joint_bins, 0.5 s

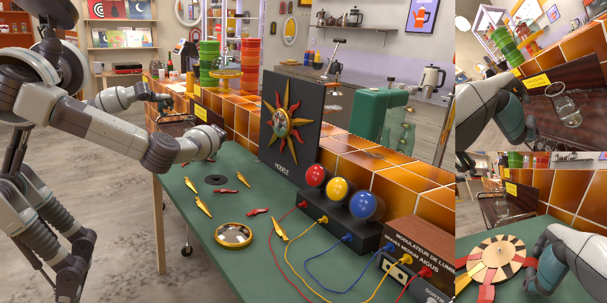R joints 84 4 -83 66 88 -43 1, 677 329 3, -37 25 -90, 53 85 2, 18, tips 24 31 133, 25 85 135, 9 54 92. L joints -8 45 37 124 8 -74 58, 475 715 147, 23 28 -93, -52 -78 -36, 18, tips 24 -31 133, 25 -85 135, 9 -54 93. Torso joints 481. Base. Camera 572 -1304 707, 12 92 -38, 99 -12 2

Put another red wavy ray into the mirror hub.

146 149 122 159 121 120 131 40 128 128 128 128 128 128 128 128 128 128 128 128 128 128 128 128 38 128 128 128 128 128 128 128 128 128 128 128 128 128
